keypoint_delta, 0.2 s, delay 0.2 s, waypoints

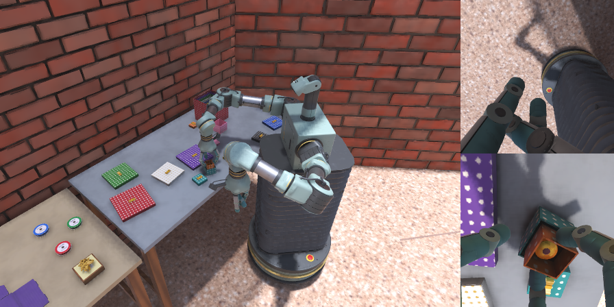R -125 1052 1194, 0 100 0, 38 0 -92, 48, tips 0 -38 147, 26 14 147, -25 15 147. L 20 851 730, 0 100 0, -76 0 66, 32, tips 0 -34 130, 16 -14 157, -15 -7 155. Base. Camera 1936, 0 64 77, 100 1 0

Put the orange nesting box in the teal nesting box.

R500507500505499486495500513i491499497m509499498 L500500500497500503504500498t500501501i500500500m500500500 B500500500
